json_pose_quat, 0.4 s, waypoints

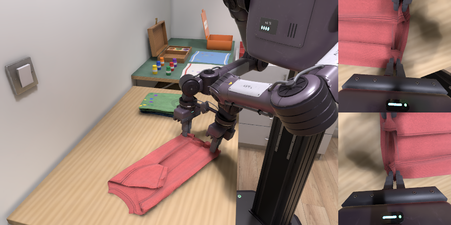R 286 -218 27, 4 1 -100, 96 26 4, 8. L 251 -84 25, 10 -17 -98, -96 -26 -5, 7. Base. Camera 743 448 595, -43 -75 -51, -86 50 -1
{"right": {"position": [0.286, -0.218, 0.027], "rotation": [0.014, 0.608, 0.794, 0.017], "gripper": 0.008}, "left": {"position": [0.251, -0.084, 0.025], "rotation": [0.037, 0.790, -0.606, 0.092], "gripper": 0.007}, "base": [0.000, 0.000, 0.000]}

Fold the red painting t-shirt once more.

{"right": {"position": [0.291, -0.217, 0.045], "rotation": [0.025, 0.607, 0.793, 0.032]}, "left": {"position": [0.257, -0.081, 0.043], "rotation": [0.022, 0.788, -0.607, 0.103], "gripper": 0.004}, "base": [0.000, 0.000, 0.001]}
